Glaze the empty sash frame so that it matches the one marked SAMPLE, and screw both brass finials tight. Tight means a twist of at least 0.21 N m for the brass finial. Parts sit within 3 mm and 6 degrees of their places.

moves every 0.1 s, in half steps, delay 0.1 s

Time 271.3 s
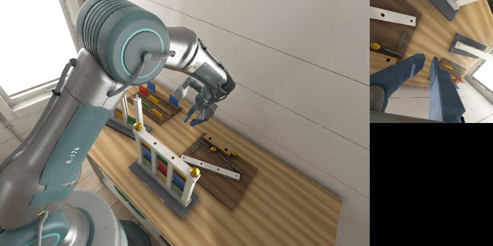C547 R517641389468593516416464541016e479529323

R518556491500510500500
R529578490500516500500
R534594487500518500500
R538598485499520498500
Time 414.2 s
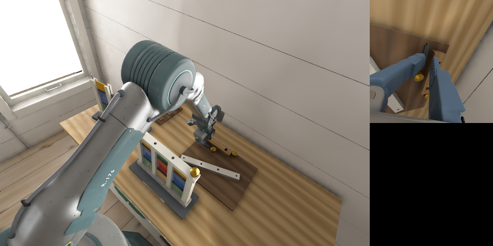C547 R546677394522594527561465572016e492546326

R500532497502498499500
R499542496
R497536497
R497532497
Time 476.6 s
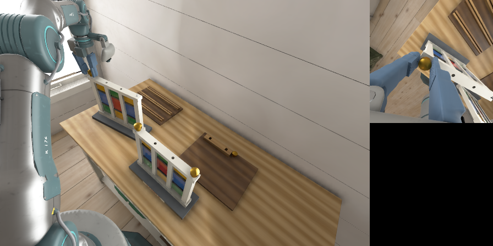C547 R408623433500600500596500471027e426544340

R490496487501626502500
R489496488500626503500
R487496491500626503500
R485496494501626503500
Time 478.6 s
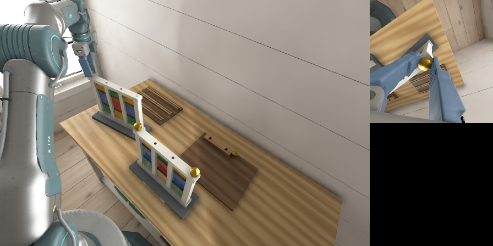C547 R405623437500600499500501600027e424550344

R513498491502626500500
R513498487500626500500
R509498485500614500500
R506496489500570500500
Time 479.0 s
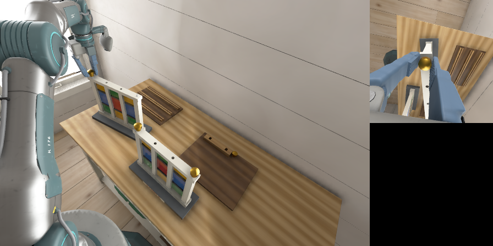C547 R407623436499600500577501563027e426548343

hold
hold
R500496496500500500511
hold
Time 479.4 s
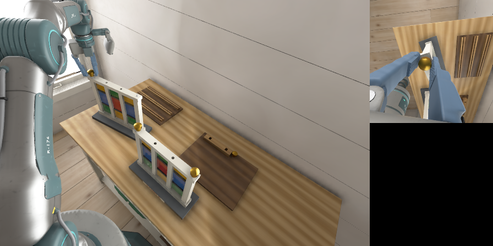C547 R408623436499600500589501546027e426547342

hold
hold
hold
R498498499501470498500
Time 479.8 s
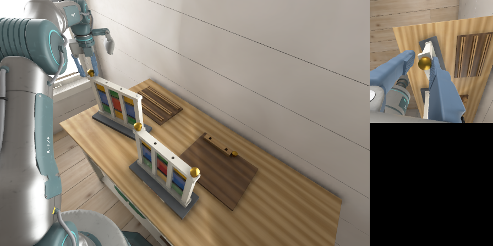C547 R408623436499600500589500546038e426547342

R498496508501422498500
R493496512500386500500
R488498511498374499500
R485498503500374500500
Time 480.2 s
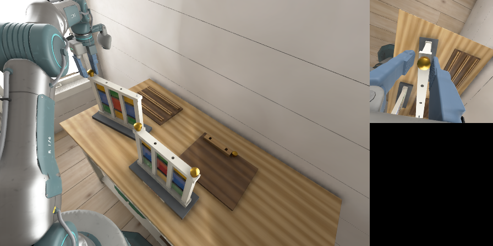C547 R407623438500600500550500587038e425549344

R482496499502376499500
R482496493502376500500
R482496492500376500500
R484498488500374500500
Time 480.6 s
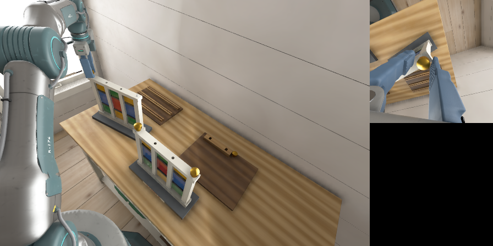C547 R403623438500600500465500594038e424551345

R486498484500374500500
R489496478501376498500
R494496479502376499500
R499496478500376500500
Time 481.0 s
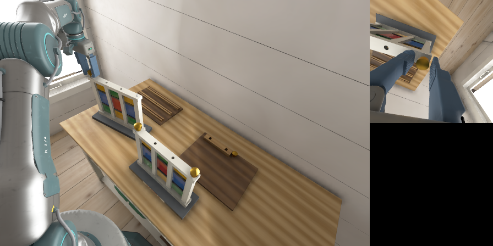C547 R400623435500600500405500533038e422549343

R501496479500374500500
R506498478500374498500
R509496479500376498500
R513496482499376497500
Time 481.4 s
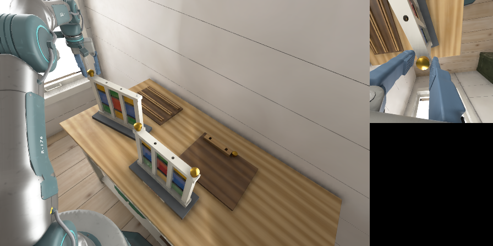C547 R401623431500600500415500447038e423544340

R517496485498376499500
R520498489499374498500
R521498492500376500500
R520496497500376500500
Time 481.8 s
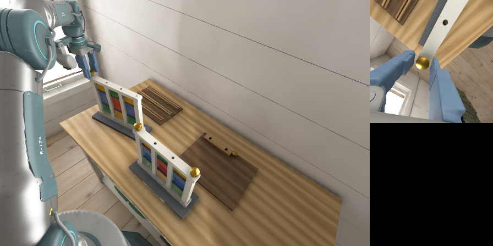C547 R404623429500600500487500401038e424541338

R518496502500376498500
R517496507500374498500
R516496509501374498500
R512496511501376498500
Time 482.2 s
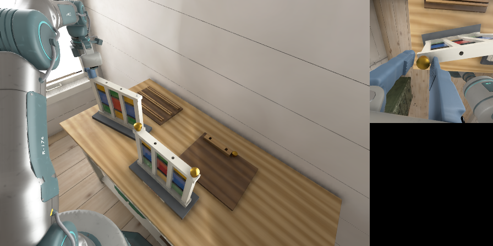C547 R408623431500600500568500427038e426542338

R506498513502376499494
R499498512500406500500
R495498505500452500462
R494496499
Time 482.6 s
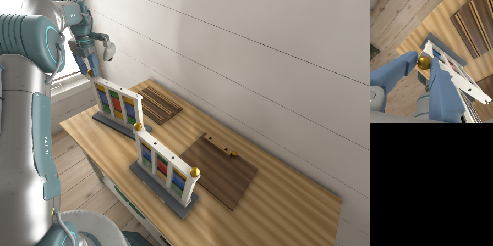C547 R409623434500600499600500492029e427545341

hold
hold
hold
R498496492502532502500
R497496488502578502500
